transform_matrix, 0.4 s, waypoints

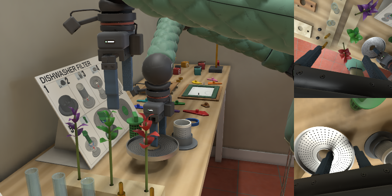R 628 235 69, 0 0 -100, -26 -97 0, 56. L 670 484 280, 0 0 -100, 0 -100 0, 110. Camera 531 1015 440, 15 -94 -30, -99 -15 -2
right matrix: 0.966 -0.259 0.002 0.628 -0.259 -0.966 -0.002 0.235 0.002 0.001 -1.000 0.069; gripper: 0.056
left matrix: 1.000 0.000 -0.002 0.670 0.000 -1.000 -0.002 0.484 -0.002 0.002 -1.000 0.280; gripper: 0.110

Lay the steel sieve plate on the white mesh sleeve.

right matrix: 0.966 -0.259 -0.001 0.581 -0.259 -0.966 -0.002 0.202 0.000 0.002 -1.000 0.119; gripper: 0.050
left matrix: 1.000 0.000 -0.003 0.670 0.000 -1.000 -0.003 0.484 -0.003 0.003 -1.000 0.280
